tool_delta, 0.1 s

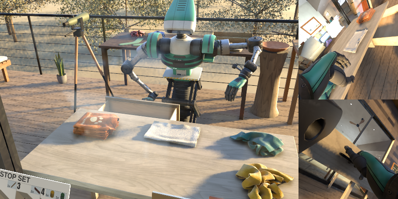R -62 1071 1964, -29 57 -77, -20 -82 -53, 0, tips 65 96 80, 14 85 127, 4 84 111, -12 78 116, -25 35 89. L 467 778 1548, -14 99 -8, 81 16 56, 35, tips 15 -22 124, 21 -72 125, 4 -72 125, -12 -72 122, -28 -74 110. Base. Camera 1733, -2 45 89, 100 4 0

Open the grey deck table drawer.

R499511490498499501500i498498500m500500499r500498497l500500500 L500501499500500500499t500501500i499499499m500500500r500500500 B500500500
